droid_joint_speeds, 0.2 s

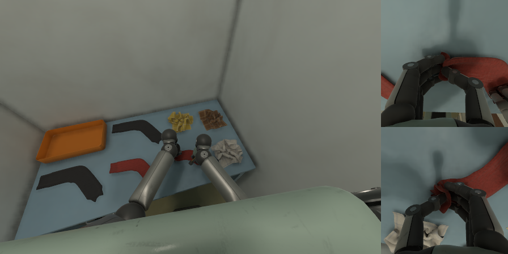R joints 0 0 -24 90 36 -90 -54, 441 -120 816, 2 1 -100, 74 67 2, 1, tips 0 -4 138, 23 9 143, 0 14 144, -23 9 143. L joints 12 -7 -29 75 26 -89 99, 489 39 816, -1 1 -100, 8 -100 -1, 0, tips 0 3 138, 23 -9 143, 0 -14 144, -23 -8 142. Torso joints 908. Base. Head -9 54. Camera 126 -11 1624, 57 -9 -81, -15 -99 0

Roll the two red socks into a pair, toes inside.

[0.01, -0.02, 0.01, -0.04, -0.01, 0.02, 0.00, 1.00, 0.000, -0.036, 0.019, 0.000, 0.013, 0.007, 0.000, 0.011, 0.009, 0.000, 0.018, 0.007, 0.01, -0.01, 0.02, -0.03, -0.01, 0.02, -0.01, 1.00, 0.000, 0.036, 0.022, 0.000, -0.014, 0.014, 0.000, -0.011, 0.015, 0.000, -0.015, 0.012, 0.000, 0.000, 0.000, 0.00, 0.00, 0.00]
